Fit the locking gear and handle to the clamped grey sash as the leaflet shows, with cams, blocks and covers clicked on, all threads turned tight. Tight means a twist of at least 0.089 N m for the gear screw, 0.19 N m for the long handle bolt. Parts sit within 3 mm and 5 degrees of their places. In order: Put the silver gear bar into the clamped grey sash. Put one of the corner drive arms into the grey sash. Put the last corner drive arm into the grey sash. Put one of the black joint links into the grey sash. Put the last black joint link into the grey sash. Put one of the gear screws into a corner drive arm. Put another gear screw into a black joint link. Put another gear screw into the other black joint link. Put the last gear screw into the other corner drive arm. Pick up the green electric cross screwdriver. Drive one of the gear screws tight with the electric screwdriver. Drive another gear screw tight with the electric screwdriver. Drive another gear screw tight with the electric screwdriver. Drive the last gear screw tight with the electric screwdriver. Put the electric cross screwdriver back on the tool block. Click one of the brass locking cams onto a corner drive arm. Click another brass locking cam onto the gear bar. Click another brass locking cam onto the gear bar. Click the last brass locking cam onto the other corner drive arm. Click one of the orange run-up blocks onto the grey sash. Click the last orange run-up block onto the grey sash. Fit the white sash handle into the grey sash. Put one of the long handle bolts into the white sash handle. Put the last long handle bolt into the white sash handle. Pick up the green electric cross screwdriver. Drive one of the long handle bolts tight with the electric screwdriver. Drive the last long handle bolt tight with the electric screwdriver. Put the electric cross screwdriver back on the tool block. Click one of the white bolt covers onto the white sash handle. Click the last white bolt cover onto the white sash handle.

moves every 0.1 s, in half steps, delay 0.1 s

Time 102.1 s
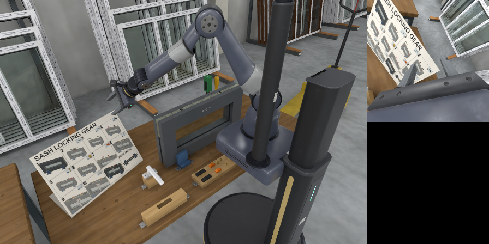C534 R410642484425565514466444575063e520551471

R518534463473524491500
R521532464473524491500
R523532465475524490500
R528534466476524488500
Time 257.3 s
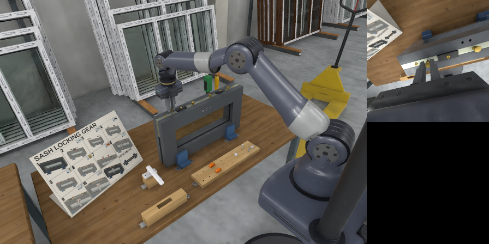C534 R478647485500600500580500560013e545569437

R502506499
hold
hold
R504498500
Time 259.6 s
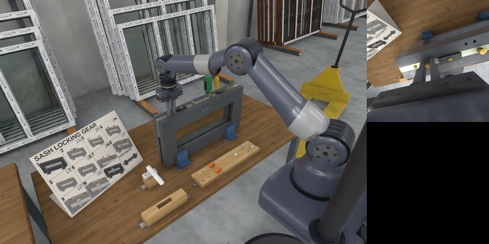C534 R478651486500600500580500560013e545570437

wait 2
R504494499
R504498499500500500510
R504498499500500500508
hold
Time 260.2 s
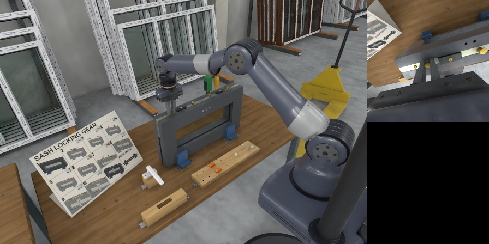C534 R478651485499600500580500560020e545569437

hold
hold
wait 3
R503478501
R506458498
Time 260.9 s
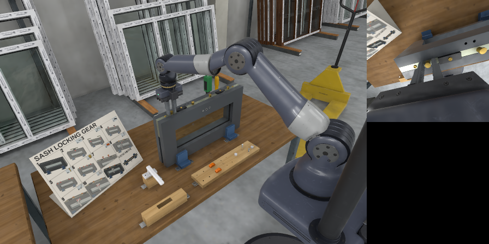C534 R478650485500600500580500560021e545569437

R522462485
R542478471
R563492458
R579504450500500500520
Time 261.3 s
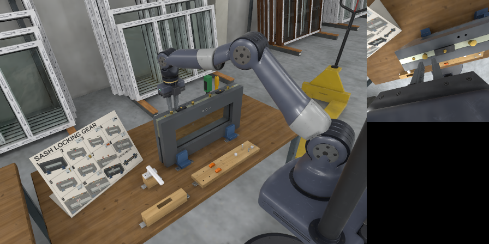C534 R484644481500600500580500560021e552559432

R584520451
R583534453
R575552460
R569566467
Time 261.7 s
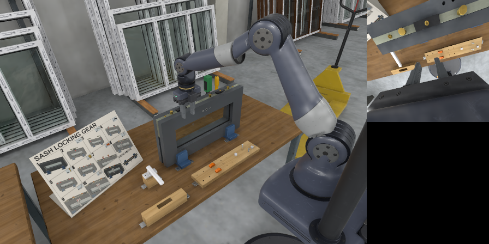C534 R501650471499600501580500560041e562549426

R560576477
R553582482
R546586486
R544588487
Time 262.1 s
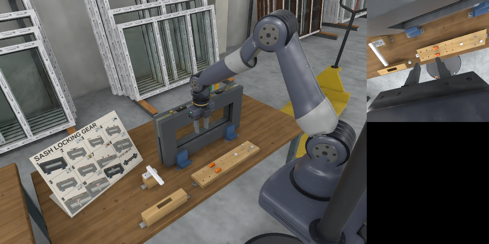C534 R513667466500600500580500560041e561550428

R542588486
R541588484500502500500
R540588482
R540588480
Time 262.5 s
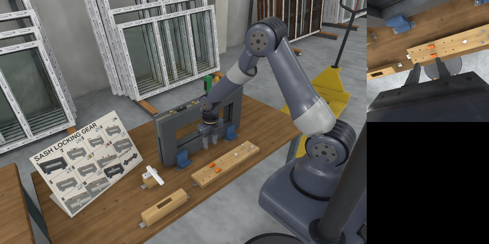C534 R522687463500600500580500560041e556557435

R536590482
R528586485
R517570489
R509548495
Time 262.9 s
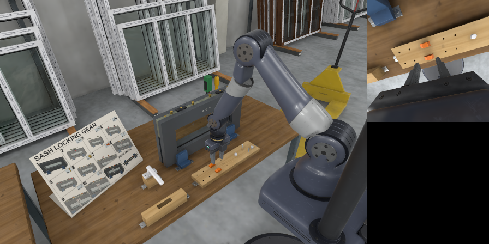C534 R529707459500600500580500560041e549568442

R506526498
R502506499
hold
hold
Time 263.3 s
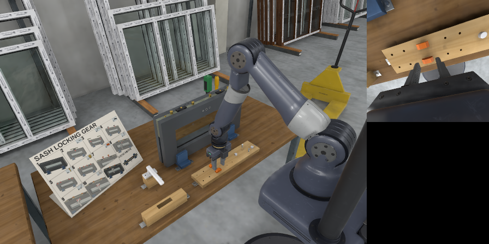C534 R530712459500600500580500560041e548571443

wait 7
R502500499
hold
hold
hold
R502508499
R502518499500498500500
R502522499
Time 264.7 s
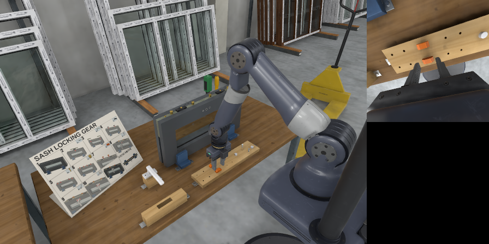C534 R530714459500600500580500560041e547573444

R502520499
R502516499
R502510499
R502508499
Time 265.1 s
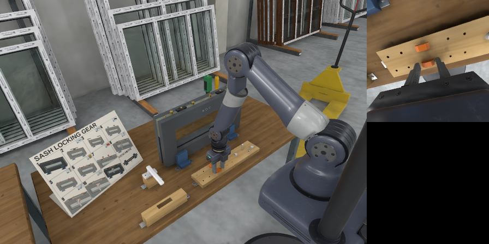C534 R530718459500600500580500560041e545576445

R502504499
hold
R502498499500500500460
hold
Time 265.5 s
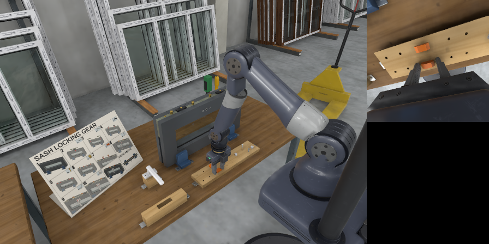C534 R530719458500600500580500560041e545577446

hold
hold
hold
hold
R502470499
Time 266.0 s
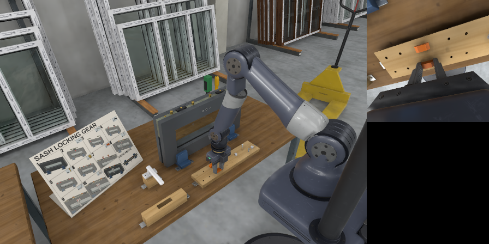C534 R530719458500600500580500560031e545577445

R501438502
R497416508
R491404514
R486400520
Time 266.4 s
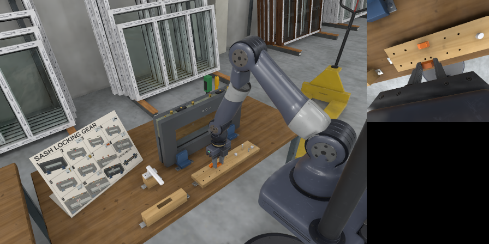C534 R529704460500600500580500560031e552564440

R482396526
R481398529
R479400529
R477400530
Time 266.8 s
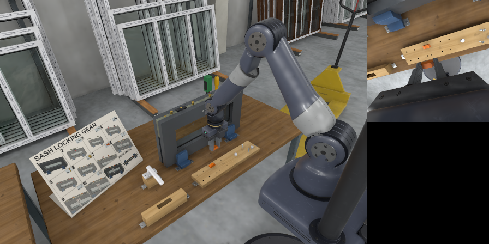C534 R524682466500600500580500560031e562552432

R476402533
R472404539
R468410545
R463420553
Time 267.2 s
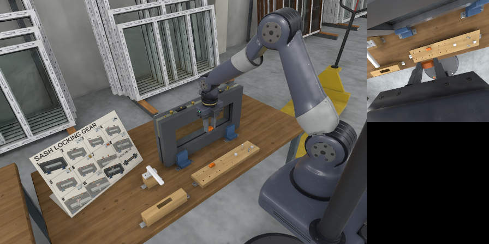C534 R518660474500600500580500560031e567547429

R456430564
R449444573
R445460579
R442480582
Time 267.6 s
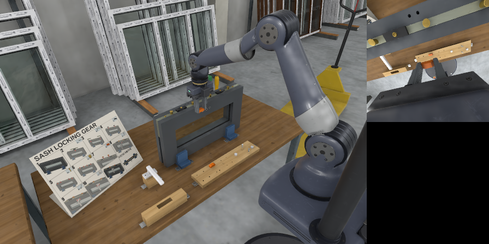C534 R508646488500600500580500560031e562554435

R442496582
R453510567
R469514546
R485508523
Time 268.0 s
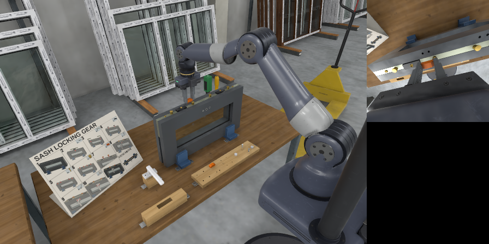C534 R496646504501600500580500560031e554568446

hold
hold
R502498499
hold
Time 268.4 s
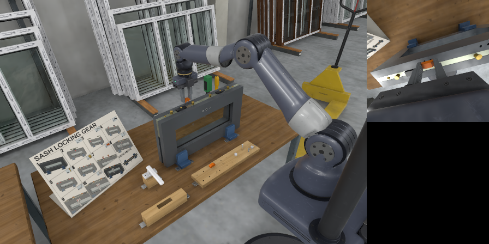C534 R495647506500600500580500560031e553569447

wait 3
R501504497
R501508497
R501508497
R504506499
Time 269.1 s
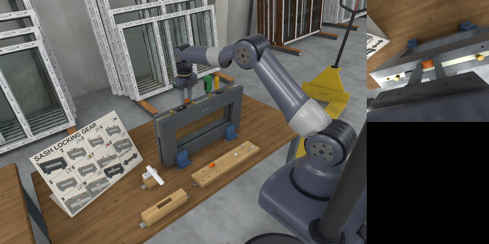C534 R495649506500600500580500560031e553570447

R504506499
R502506499
hold
hold
